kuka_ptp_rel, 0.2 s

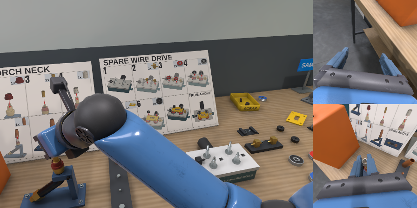R joints -40 27 98 -15 -71 -165, 621 161 186, 77 31 -56, 38 -93 0, 17. L joints 10 -26 121 -33 -48 -139, 411 368 -19, 63 53 -57, 64 -77 0, 94. Torso joints 618. Base. Camera 177 168 479, 74 -48 -47, -54 -84 -1

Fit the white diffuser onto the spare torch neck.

R: PTP_REL {A1 0.00, A2 -0.93, A3 -1.42, A4 -0.22, A5 2.23, A6 0.66}
R: GRIP(10.8)
L: PTP_REL {A1 0.05, A2 0.09, A3 -0.10, A4 0.07, A5 0.00, A6 -0.08}
